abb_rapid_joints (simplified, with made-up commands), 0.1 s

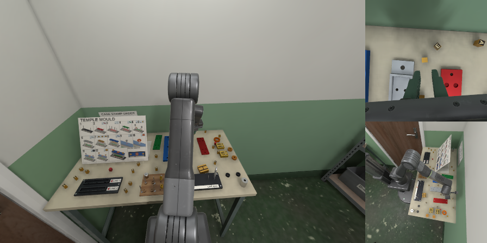R joints 8 47 75 7 43 158, 663 -132 73, 27 5 -96, 16 -99 -1, 21. Torso joints 418. Base. Camera -80 -7 678, 83 -6 -56, -7 -100 0
MoveAbsJ [8.2,47.1,74.7,7.4,43.2,157.9], v10, fine, tool0;
g_MoveTo 20.9;
Set_torso [417.6];
Set_base [0.0,0.0,0.0];

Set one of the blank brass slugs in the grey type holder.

MoveAbsJ [8.4,47.8,75.5,12.1,35.7,153.8], v200, fine, tool0;
Set_base [0.0,0.1,0.0];
